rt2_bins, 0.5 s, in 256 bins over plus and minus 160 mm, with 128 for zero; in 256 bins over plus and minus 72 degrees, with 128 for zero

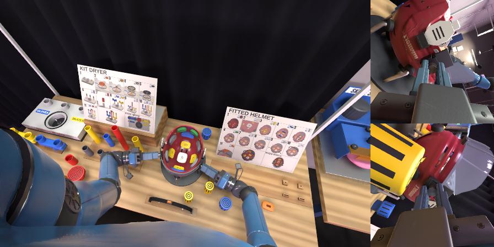R 425 5 128, 35 94 -5, -60 26 76, 17. L 425 249 142, 38 -92 -7, -51 -27 81, 17. Base. Head 14 56. Camera 99 17 971, 54 14 -83, 25 -97 0

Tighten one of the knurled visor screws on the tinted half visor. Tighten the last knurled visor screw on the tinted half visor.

0 128 129 127 162 204 136 255 128 128 128 170 55 106 255 128 128 128 128 128
